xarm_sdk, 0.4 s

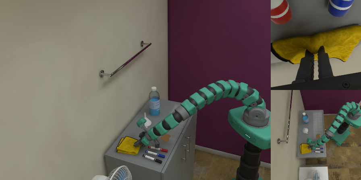R 855 -164 928, 62 -42 -67, 56 83 0, 9. Camera 1211 1120 2082, -25 -84 -48, -95 32 -7
arm.set_servo_cartesian([854.9, -164.4, 927.8, 179.8, 48.1, 145.7])
arm.set_gripper_position(68)

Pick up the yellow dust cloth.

arm.set_servo_cartesian([855.2, -165.8, 940.2, 179.8, 47.9, 145.6])
arm.set_gripper_position(34)
